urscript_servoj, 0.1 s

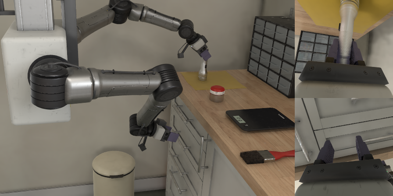R joints 86 -15 -142 90 -164 76 -41, 508 114 775, 89 18 -42, -20 98 0, 56. L joints -66 142 44 65 106 -34 23, 753 398 1037, 64 -1 -77, 1 100 0, 28. Torso joints 372. Base. Camera 86 -1154 1494, 22 90 -38, 97 -22 3
servoj([1.5012, -0.2572, -2.4708, 1.5760, -2.8585, 1.3286, -0.7076]) # right
rq_move(102) # right
servoj([-1.1585, 2.4699, 0.7743, 1.1322, 1.8466, -0.6013, 0.3971]) # left
rq_move(179) # left
set_torso([0.372])
set_base([0.000, 0.000, 0.0000])

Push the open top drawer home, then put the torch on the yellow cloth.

servoj([-1.1586, 2.4698, 0.7740, 1.1327, 1.8456, -0.5991, 0.3983]) # left
rq_move(126) # left
